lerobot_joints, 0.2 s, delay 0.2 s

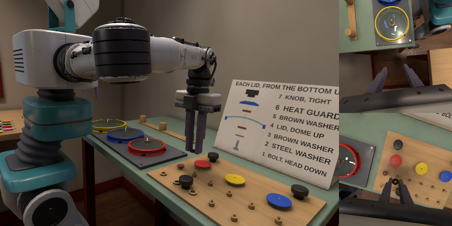R joints 82 105 -78 124 94 -92 14, 280 -463 87, 0 0 -100, 9 -100 0, 23. L joints 82 90 -68 120 106 -97 -59, 329 377 135, 0 -17 -99, -100 1 0, 60. Torso joints 362. Base. Camera -190 -850 308, 67 71 -19, 73 -68 4
{"right_j1.pos": 82.2, "right_j2.pos": 104.7, "right_j3.pos": -78.0, "right_j4.pos": 124.1, "right_j5.pos": 94.2, "right_j6.pos": -92.5, "right_j7.pos": 14.4, "right_grip.pos": 18, "left_j1.pos": 82.0, "left_j2.pos": 90.4, "left_j3.pos": -67.9, "left_j4.pos": 119.8, "left_j5.pos": 105.8, "left_j6.pos": -97.2, "left_j7.pos": -58.7, "left_grip.pos": 47, "t1.pos": 362.3, "forward.pos": 0.0, "left.pos": 0.0, "turn_left.pos": 0.0}

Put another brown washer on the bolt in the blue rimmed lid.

{"right_j1.pos": 82.4, "right_j2.pos": 94.2, "right_j3.pos": -71.8, "right_j4.pos": 133.6, "right_j5.pos": 98.1, "right_j6.pos": -97.3, "right_j7.pos": 32.9, "right_grip.pos": 15, "left_j1.pos": 82.0, "left_j2.pos": 90.4, "left_j3.pos": -67.9, "left_j4.pos": 119.8, "left_j5.pos": 105.8, "left_j6.pos": -97.2, "left_j7.pos": -58.7, "left_grip.pos": 47, "t1.pos": 362.2, "forward.pos": -0.1, "left.pos": 0.0, "turn_left.pos": 0.0}
